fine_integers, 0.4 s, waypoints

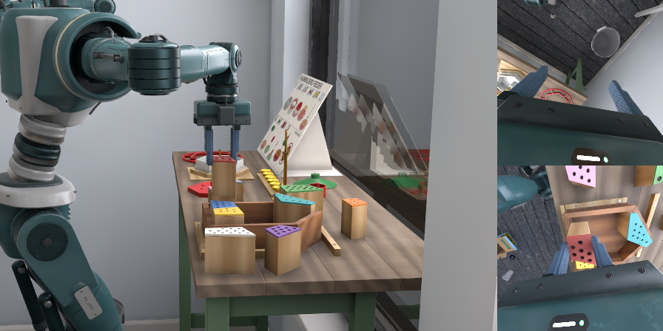R 260 -347 1005, 0 0 -100, 96 -27 0, 40. L 305 484 1105, 0 0 -100, 0 100 0, 110. Base. Camera -463 -1706 1305, 49 85 -20, 87 -50 1
26008,-34667,100521,-25000,-19021,90,4001,30516,48365,110500,2,-31414,0,11000,0,0,0

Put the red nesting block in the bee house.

26083,-34458,98123,-25019,-18996,85,2463,30511,48367,110496,2,-31415,-3,11000,-10,-19,-2
